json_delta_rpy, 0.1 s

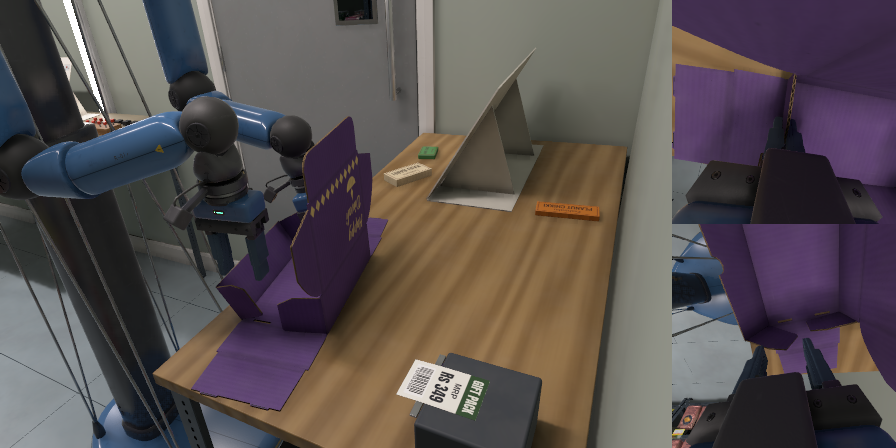R 408 -135 117, 0 1 -100, 100 3 0, 52. L 450 102 30, 28 1 -96, 4 -100 0, 6. Base. Camera 828 -642 513, -40 79 -47, 91 40 -10

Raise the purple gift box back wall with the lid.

{"left": {"grip": 0.06}}
